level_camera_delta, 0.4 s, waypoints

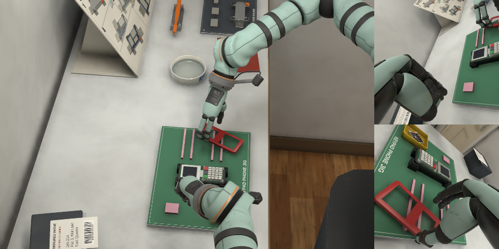R 79 1137 994, 0 100 0, -53 0 -85, 55, tips 13 6 105, 17 73 106, 4 73 105. L 17 1042 707, -13 98 16, 59 21 -78, 0, tips 18 -37 68, 15 -38 104, 5 -37 63. Base. Camera 1185, 1 75 66, 100 -1 0

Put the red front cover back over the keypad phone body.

R501522500500499500501t500500500i500500500m500500500 L500500500t500500500i500498500m500500500
